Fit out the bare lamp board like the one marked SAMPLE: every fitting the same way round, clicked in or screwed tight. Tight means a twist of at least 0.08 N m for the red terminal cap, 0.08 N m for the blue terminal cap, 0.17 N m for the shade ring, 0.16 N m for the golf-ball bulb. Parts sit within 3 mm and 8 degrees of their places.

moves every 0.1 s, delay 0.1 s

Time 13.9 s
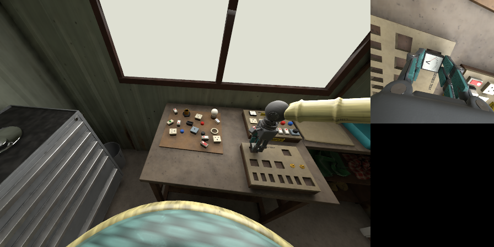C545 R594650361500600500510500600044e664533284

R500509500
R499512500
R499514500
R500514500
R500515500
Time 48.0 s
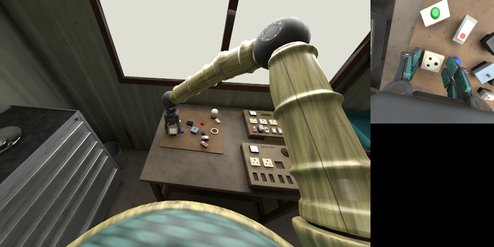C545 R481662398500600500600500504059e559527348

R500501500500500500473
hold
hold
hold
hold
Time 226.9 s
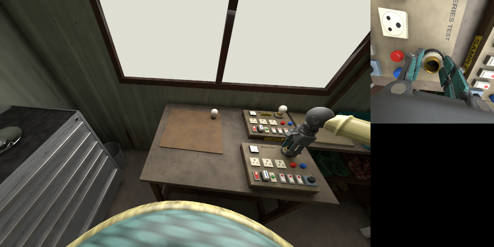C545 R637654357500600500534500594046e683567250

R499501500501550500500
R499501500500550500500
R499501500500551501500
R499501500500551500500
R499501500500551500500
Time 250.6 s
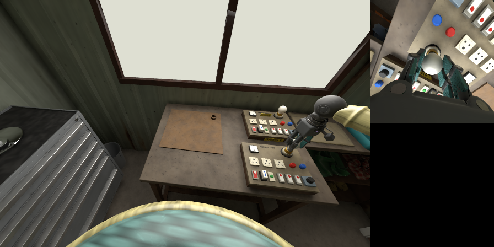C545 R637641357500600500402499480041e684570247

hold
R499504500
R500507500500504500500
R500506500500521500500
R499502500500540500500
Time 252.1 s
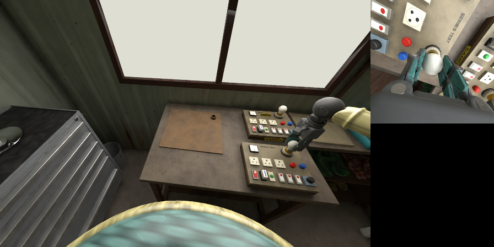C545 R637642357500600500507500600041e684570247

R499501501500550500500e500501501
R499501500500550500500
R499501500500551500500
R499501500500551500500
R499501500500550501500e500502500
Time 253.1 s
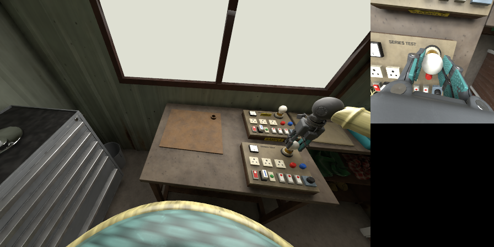C545 R637642357501600500592499460041e684570248

R499501501500550501500
R499501500501551501500
R499501500501551501500e500503499
R499500500500551501500
R499500501500551500500
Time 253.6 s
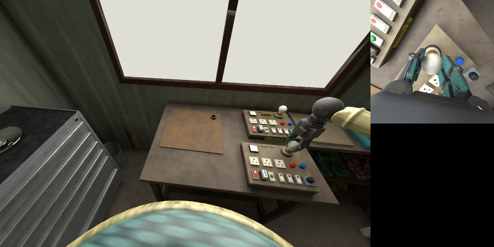C545 R637643357500600499520499402041e684570248

R499500500500551500500
R499500500500550500500
R499500500500545500500e500502500
R499500500500527500500
R499500500500509500510
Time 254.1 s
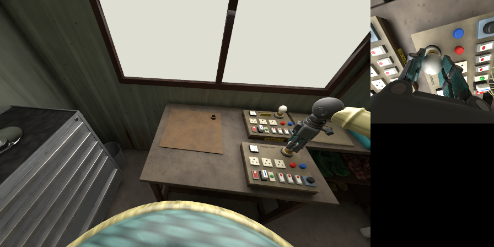C545 R637643357500600499433500425041e684570248

hold
hold
hold
hold
hold
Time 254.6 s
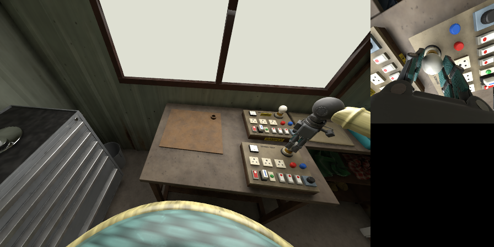C545 R637643357500600499428500431051e684570248

R500499500500495500500
R500500500500477500500
R499500500500459500500
R499499500501451500500
R499499500501450500500
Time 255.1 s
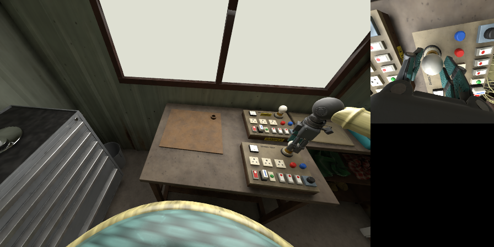C545 R637643357500600499463499407051e684570247

R500499500500450500500e500504501
R499500500500450499500
R499500500500450499500
R499499500500450500500
R499499500500450500500
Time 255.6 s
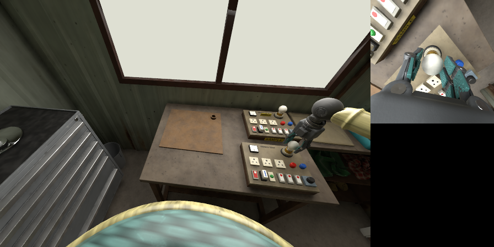C545 R637643357500600500555499416051e684570248

R500500500500450500500
R500500500500450500500
R499499500500450500500e501503498
R499499500500450500500
R499500499500450499500
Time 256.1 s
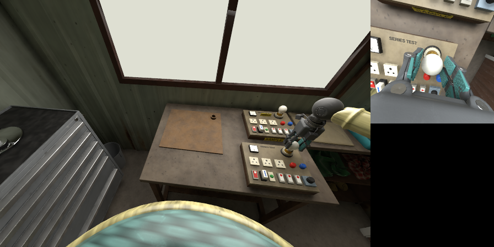C545 R637643357500600500600500496051e684571248

R499500500501450500500
R499499500500450500500
R500499500500450499500
R499499500500449500500e500503500
R499500500500450500500
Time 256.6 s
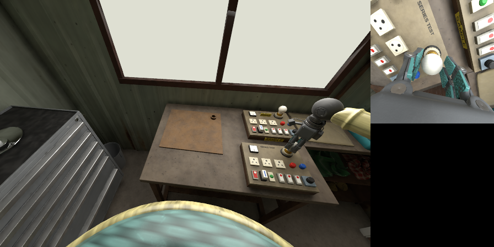C545 R637643357500600500568499574051e684571247

R500500500500450500500
R500499500500450500500
R499499500500450499500
R499499500500450499500
R499500500500450500500
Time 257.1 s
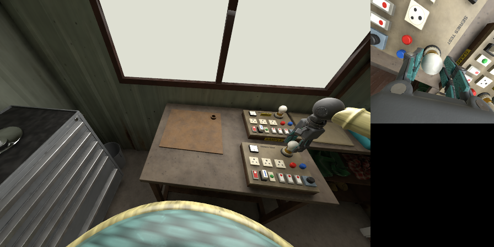C545 R637643357500600500479500598051e684570247

R499500500500450500500e501503498
R499499500500450500500
R499500499500450500500
R499499500500450500500
R500499500500450499500
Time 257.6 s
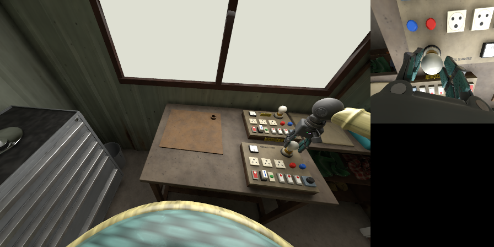C545 R637644357499600500408499539051e684571247

R500499500501457499500
R499500500500475500500
hold
hold
hold
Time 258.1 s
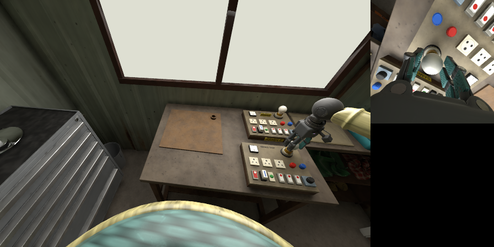C545 R637643357500600500402500480051e684570248

hold
hold
R500499499
hold
hold
hold
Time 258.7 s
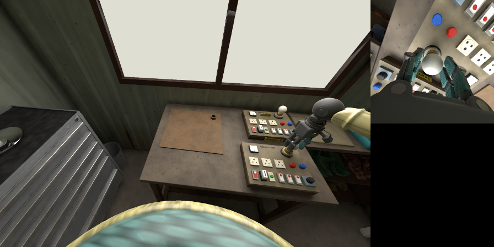C545 R637643356500600500402500480051e684570247

R499500500500500500488
hold
hold
R499499500500500500495
R499499500500506500500
R499499500500525500500e500503500
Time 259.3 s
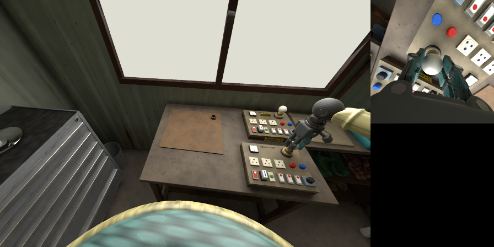C545 R637643356500600500402500480042e684570247

R499500500500543500500
R499500500500549500500
R499500500500550500500
R500500500500550500500
R500500500500550500500e501504498
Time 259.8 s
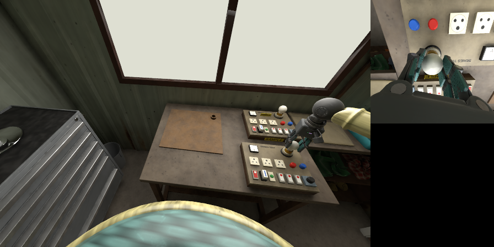C545 R637643357500600500414500551042e684570247

R500500500500550500500
R500500500500550500500
R499500500500550500500
R499500500500550500500
R499500500500550500500
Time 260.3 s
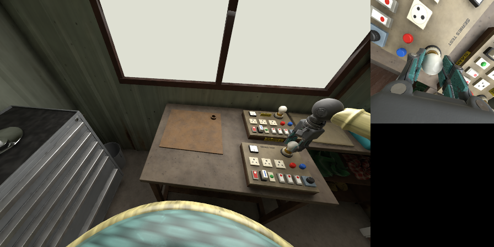C545 R637644357500600500502500600042e684571247

R500500500500550500500
R500500500501550500500e500502499
R499500500501550500500
R500500500500550500500
R500500500500550500500
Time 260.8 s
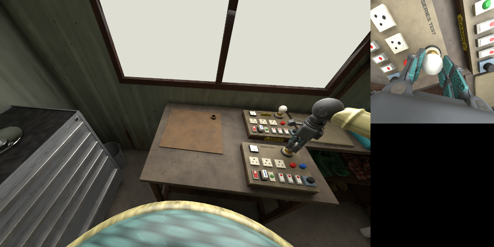C545 R637643357500600500577500564042e684571247

R499500500500550500500
R499500500500550500500e501503498
R499500500500551500500
R499500500500551500500
R499500500500550500500
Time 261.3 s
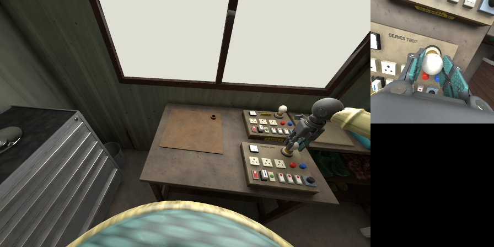C545 R637643357500600499593499464042e684571248

R499500500500550500500
R499500500500550500500
R499500500501550500500e501503497
R499500500501550500500
R499500500500550500500
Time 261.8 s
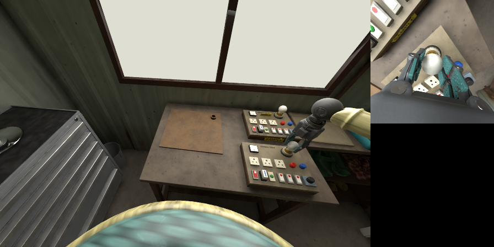C545 R637644356500600499534499406042e684571248

R499500500500550500500
R499500500500550501500
R499500500500550501500
R499500500500543500500e500502500
R499500500500523500500
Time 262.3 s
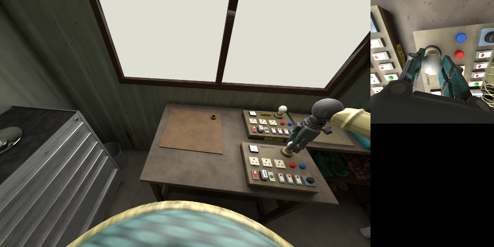C545 R637644357500600500443499418042e684570247

R499500500500506500510
hold
R499500500500500500500
hold
R500499500500492500500
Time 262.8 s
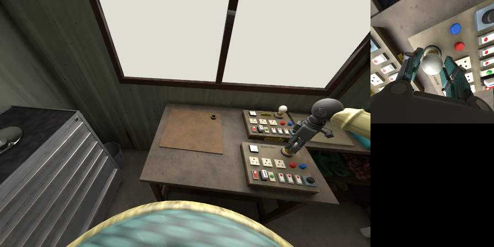C545 R637644356500600500428500431052e684571247

R500499500500473500500
R499499500500457500500
R499500500500451500500
R499500500501449500500e500504500
R500499500501448500500
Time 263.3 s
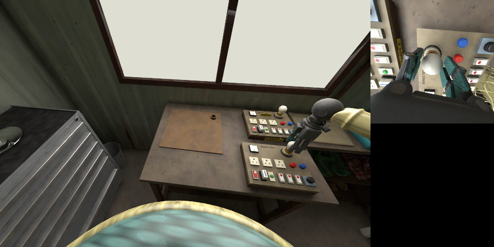C545 R637644357500600499485499401052e684571247

R500499499500448499500
R499499500500449499500
R499499500500450500500
R499499500500451500500
R499500500500451500500
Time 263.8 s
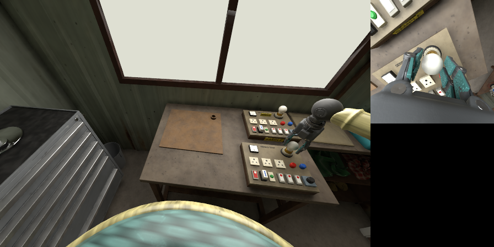C545 R637644356500600500567500425052e684571247

R499500500500454500500e500503500
R500499500500472500500
R500499499500490500487
hold
R499500500
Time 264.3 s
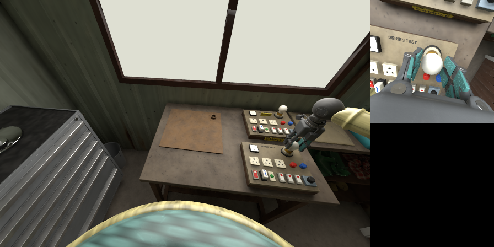C545 R637643356500600500598500479051e684571247

hold
R499500500500504500500
R499500500500522500495
R499500500500540500500
R499500500500548500500
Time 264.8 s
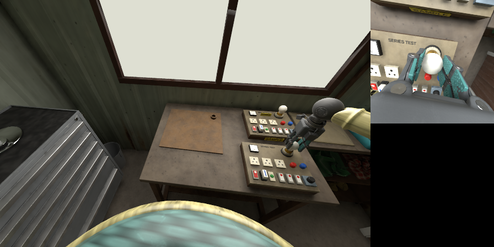C545 R637643356500600500594500465042e684570247

R499501500500549500500
R499501500500550500500
R500501500500550500500e500504501
R500501500500550500500
R500501500500551500500
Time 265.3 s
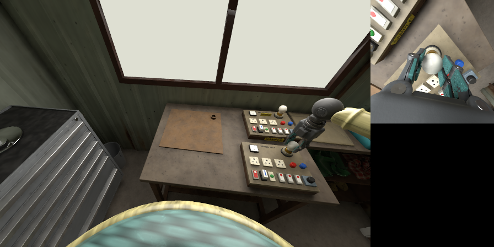C545 R637644356500600499519499402042e684571247

R500501500500546500500
R500500500500528500500
hold
hold
R499500500500502500511
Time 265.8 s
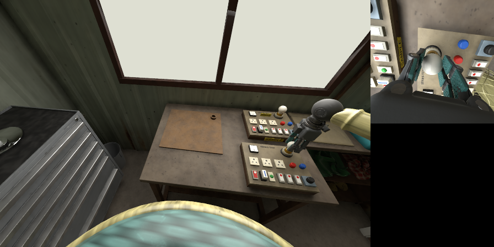C545 R637644357500600500470500405041e684571247

hold
hold
hold
hold
R500494499
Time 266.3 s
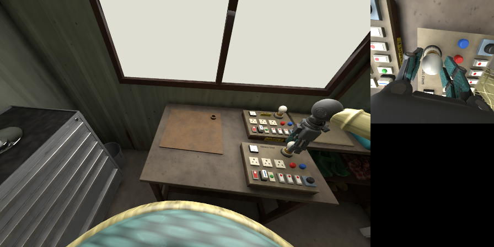C545 R637644357500600500468500405052e684571247

R500486500
R500474500
R502464499
R513465495
R526472490
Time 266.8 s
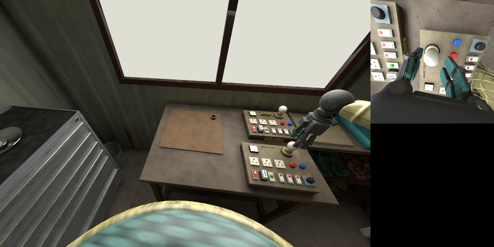C545 R638632356500600500468500405052e684569246

R535480487
R539485486
R532489488
R522492492
R511495496
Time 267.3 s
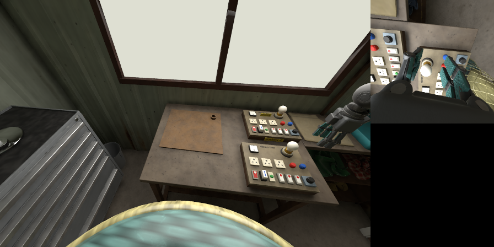C545 R656623350499600500468500405052e685570234

hold
hold
R499500500
hold
hold
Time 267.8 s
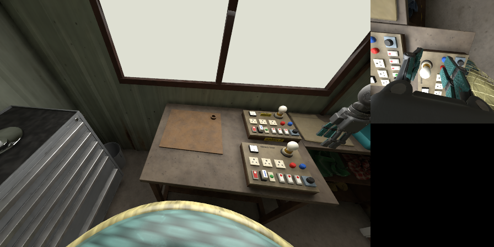C545 R658622349500600500468500405052e686570232

hold
hold
hold
hold
hold
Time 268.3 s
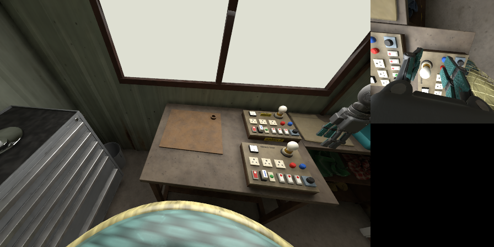C545 R658622349500600500468500405052e686570232

done
